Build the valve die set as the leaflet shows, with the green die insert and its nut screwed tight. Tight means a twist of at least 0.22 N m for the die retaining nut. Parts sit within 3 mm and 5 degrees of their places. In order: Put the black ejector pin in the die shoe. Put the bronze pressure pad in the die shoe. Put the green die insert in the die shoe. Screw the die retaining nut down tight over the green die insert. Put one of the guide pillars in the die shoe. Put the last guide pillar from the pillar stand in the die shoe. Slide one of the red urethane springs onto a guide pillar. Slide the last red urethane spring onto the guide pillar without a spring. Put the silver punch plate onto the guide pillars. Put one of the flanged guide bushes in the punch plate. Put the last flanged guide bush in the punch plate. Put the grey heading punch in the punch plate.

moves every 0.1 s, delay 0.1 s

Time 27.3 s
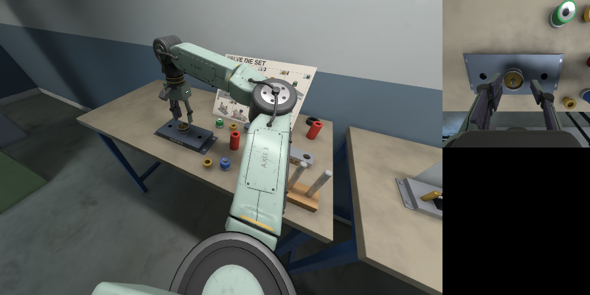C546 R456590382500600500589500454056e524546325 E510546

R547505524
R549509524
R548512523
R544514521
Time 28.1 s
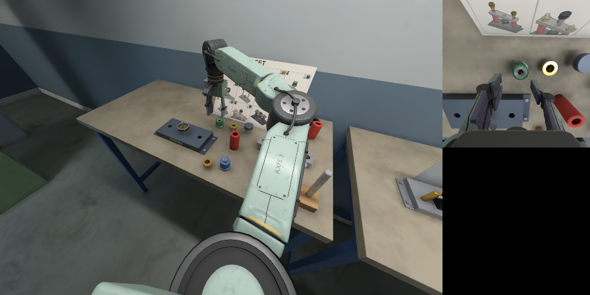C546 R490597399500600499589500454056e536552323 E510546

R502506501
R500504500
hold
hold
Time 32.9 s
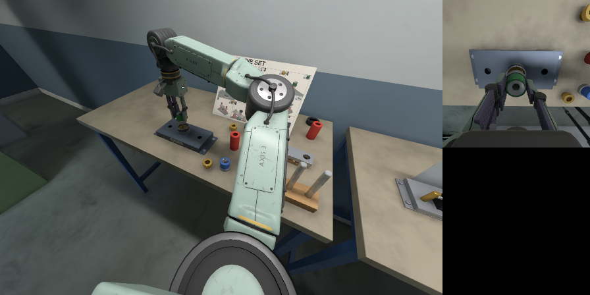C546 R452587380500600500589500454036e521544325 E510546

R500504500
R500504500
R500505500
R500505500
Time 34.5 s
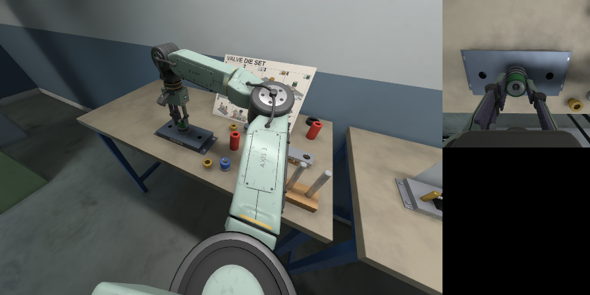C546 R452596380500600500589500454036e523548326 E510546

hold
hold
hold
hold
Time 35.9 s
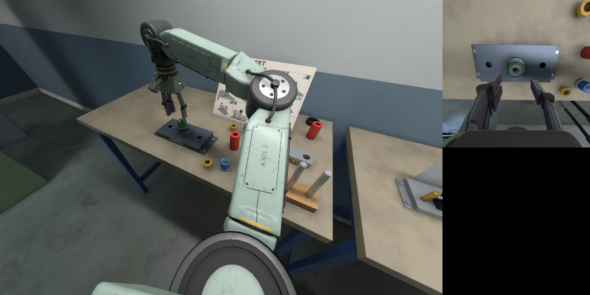C546 R450581375500600500589500454056e521542324 E510546

R494504486
R497508493
R499507498
R500505500
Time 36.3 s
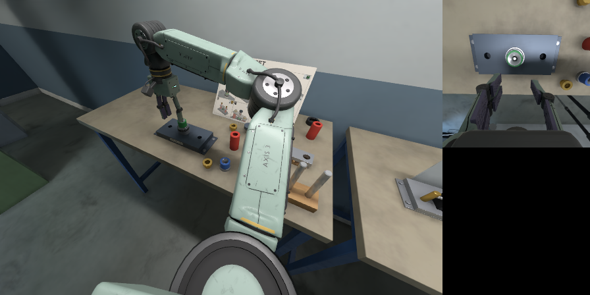C546 R448582370500600500589500454056e523541323 E510546

R500503500
hold
hold
hold
B502498496
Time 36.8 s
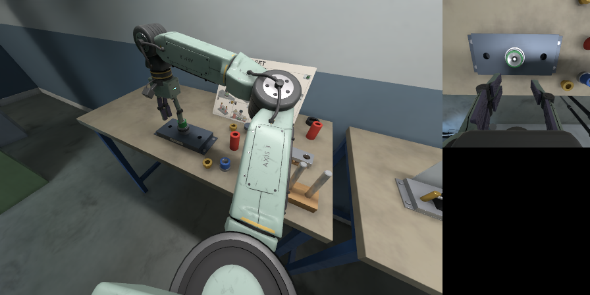C546 R448584370500600500589500454056e523541323 E510546

B508491485
B517481470
B525472455
B531465444
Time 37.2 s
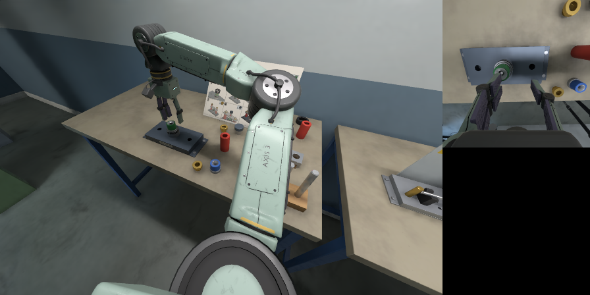C546 R448583370500600500589500454056e519541323 E510546

B534462439
B534462439
B531465444
B525472455
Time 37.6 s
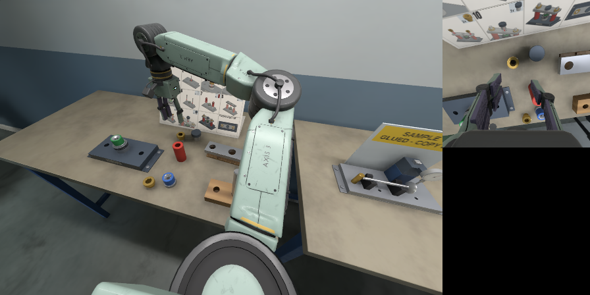C546 R448584370500600500589500454056e518541322 E510546

B517482469
B508491484
hold
hold
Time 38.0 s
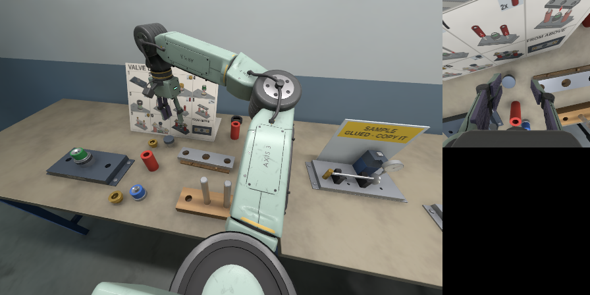C546 R448584370499600500589500454056e523541323 E510546

hold
hold
hold
hold
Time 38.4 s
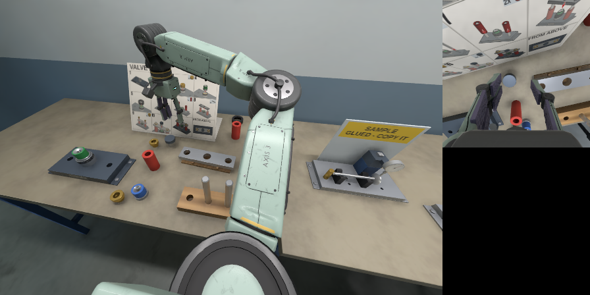C546 R448584370500600500589500454056e523541323 E510546

hold
R505496499
R512493496500500500521
R526493492500499500500
R539496488500498500500
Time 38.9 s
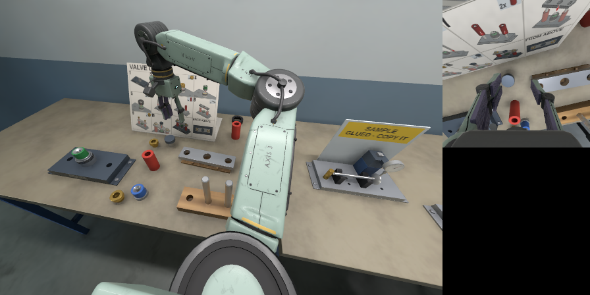C546 R450582370500600500589500454058e525541323 E510546

R550499485500496500500
R554501484500495500500
R556502484499495500500
R556502484499496500500
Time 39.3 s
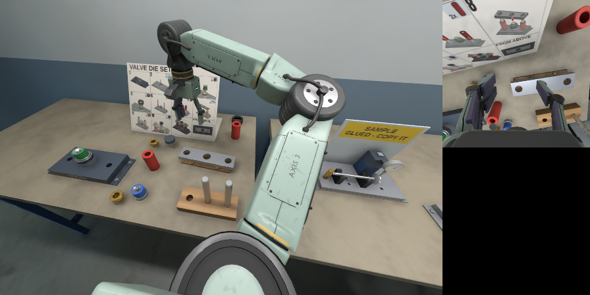C546 R469581364500600501591501459077e542541315 E510546

R556503487499496499500
R558503490499495499500
R557503498499495500500
R556503507499496500500
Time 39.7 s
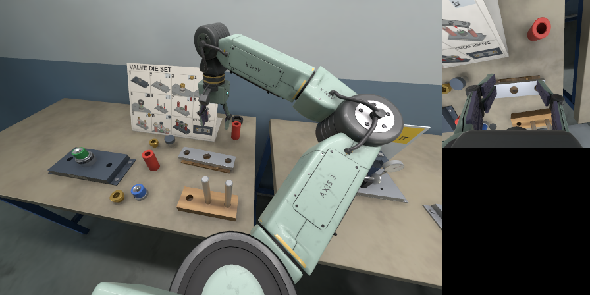C546 R493582359500600500594500465077e559545303 E510546

R552504520499496499500
R545505532500495499500
R532505544500495499500
R521504553500495499500
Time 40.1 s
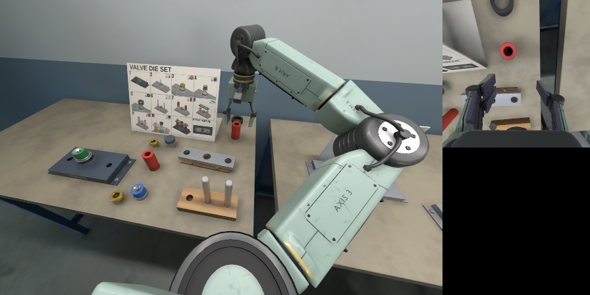C546 R514584366499600500596501471077e566551297 E510546

R509503558500495499500
R501503560501496499500
R495505558502496499500
R492509556502496499500
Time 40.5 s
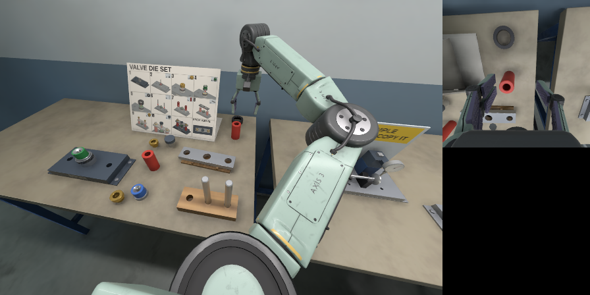C546 R519585388499600498597500478077e554552310 E510546

R491521548501495499500
R492533538501496499500
R495539523502497499500
R498535511
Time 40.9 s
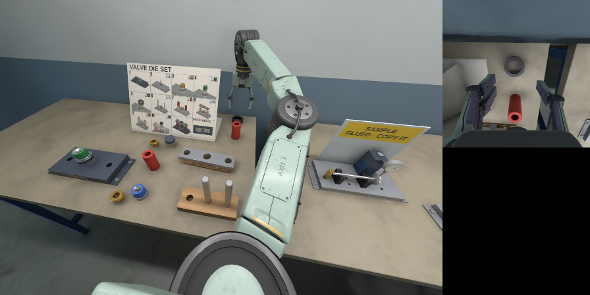C546 R517593408499600498599500484077e536556324 E510546

R499526504
R499518502
R499509500
R500504500
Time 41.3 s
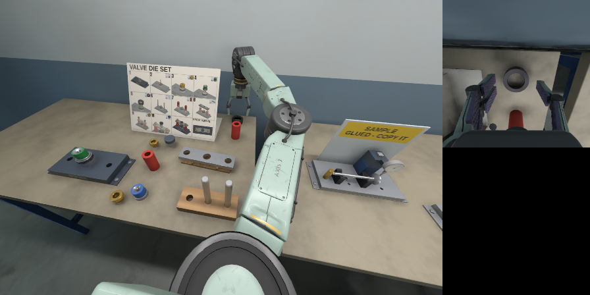C546 R516605411500600500599500485077e537561325 E510546

hold
hold
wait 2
R499501500
hold
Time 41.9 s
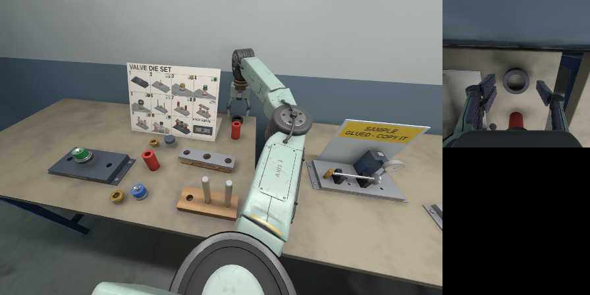C546 R516606411500600500599500485077e538562325 E510546

hold
hold
R500503498
R499507497
R500513497
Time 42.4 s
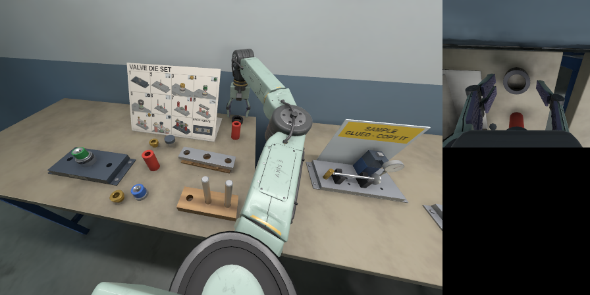C546 R516606410500600500599500485077e538562324 E510546

R500516497500499500488
R500514498
R499510500
R500505500
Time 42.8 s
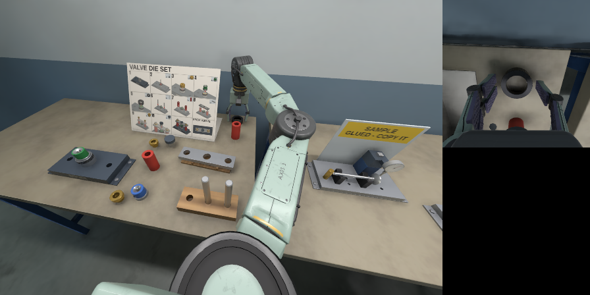C546 R516612409500600500599500486072e541565323 E510546

hold
hold
R500499500500500500483
hold
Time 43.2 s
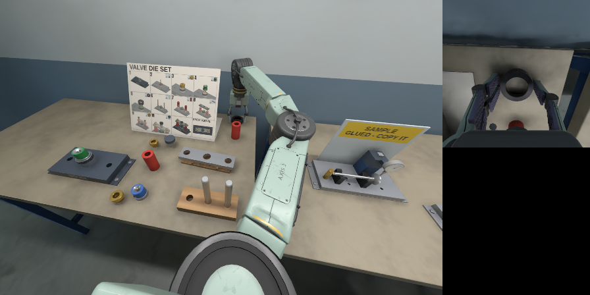C546 R516613409500600500599500486065e541566323 E510546

hold
hold
hold
hold
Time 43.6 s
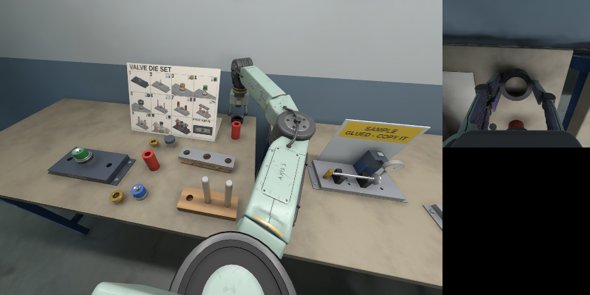C546 R516613409500600500599500486058e541565324 E510546

hold
hold
hold
hold
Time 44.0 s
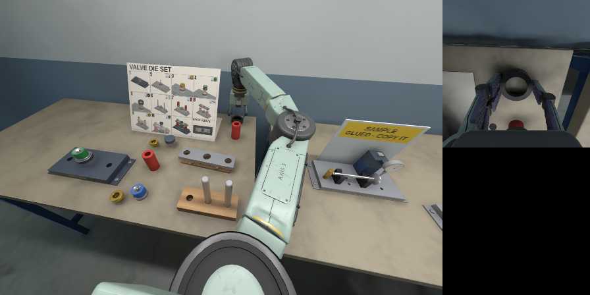C546 R516613409500600500599500486058e541565324 E510546

R500494500
R500485500
R501471497
R502460493
R505454484
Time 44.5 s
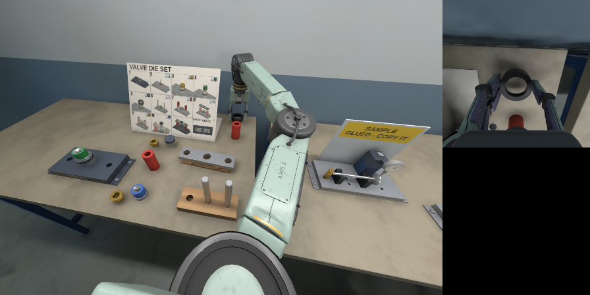C546 R516607409500600500599500486058e540562323 E510546

R507457474
R510467462
R508477453
R501481448499500501500
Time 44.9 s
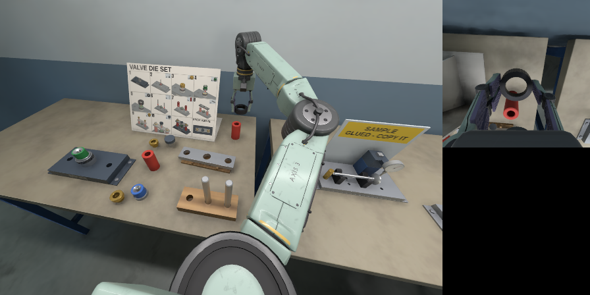C546 R519590399501600501599499486058e548554317 E510546

R492482447
R482483451
R475484454
R473490462
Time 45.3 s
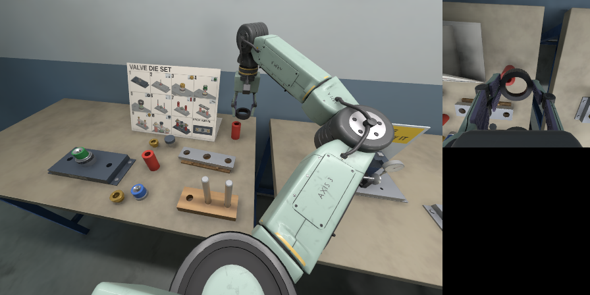C546 R516583378500600501599500486058e561550304 E510546

R476498471
R485506484
R493509493
R498508498
